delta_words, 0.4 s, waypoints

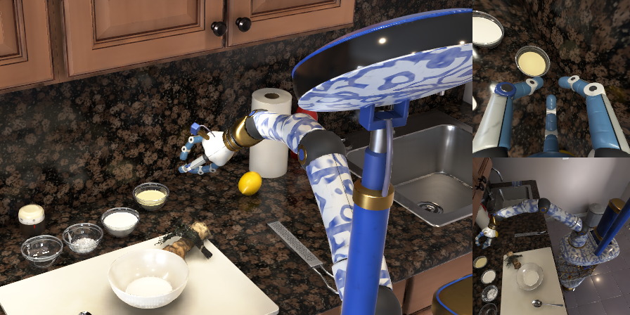R -97 979 1789, -72 63 30, 38 -1 93, 30, tips 0 -23 146, 20 11 147, -20 11 146. Camera 1100, 1 47 88, 100 -3 0

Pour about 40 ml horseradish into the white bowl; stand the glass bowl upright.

R left 41 down 31 away 28 tipnear 14 cw 13 tipleft 7 close 1t500500499i500500500m500499500
